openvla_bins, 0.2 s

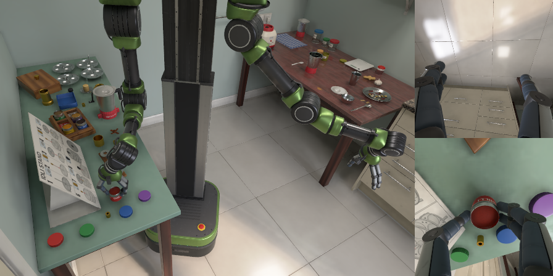R -393 228 1183, -7 75 65, 99 -3 13, 43, tips 0 -30 145, 12 30 147, -12 30 147. L 683 161 1230, 7 79 61, -37 -54 75, 126, tips 0 75 145, 12 -74 147, -12 -74 147. Base. Camera 1012, 6 -75 -66

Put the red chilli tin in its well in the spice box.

125 121 124 128 133 132 54 128 132 126 128 124 126 128 124 127 128 128 128 128 128 128 255 128 128 128 128 128 128 128 128 128 128 128 128
